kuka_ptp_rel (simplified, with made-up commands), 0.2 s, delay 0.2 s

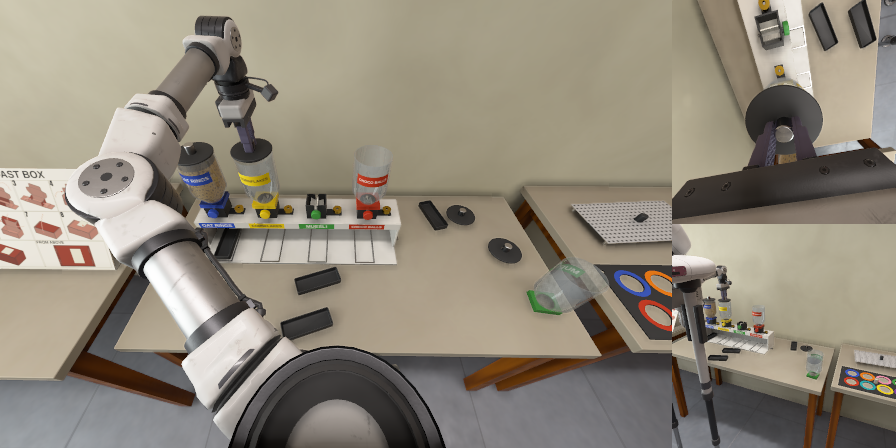R joints -53 104 83 61 80 103 79, 829 225 380, 1 -1 -100, -100 0 -1, 23. Torso joints 663. Base. Head 1 49. Camera 248 1 732, 66 1 -75, 1 -100 0

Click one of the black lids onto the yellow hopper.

PTP_REL {A1 0.28, A2 -0.14, A3 0.18, A4 -0.45, A5 0.12, A6 -0.10, A7 0.22}
GRIP(13.0)
